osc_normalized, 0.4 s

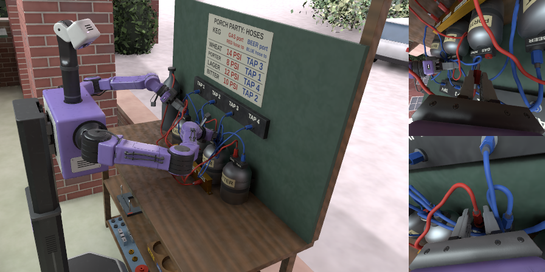R 683 -61 241, 88 32 -35, 34 -94 0, 30. L 606 143 302, 60 -56 -58, 68 73 1, 17. Base. Camera -167 -1292 984, 48 75 -45, 86 -50 8

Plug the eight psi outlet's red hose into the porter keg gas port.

[0.000, 0.000, 0.000, 0.000, 0.000, 0.000, 0.34, 0.266, -0.053, -0.059, 0.000, 0.000, 0.000, 1.00, 0.000, 0.000, 0.000]
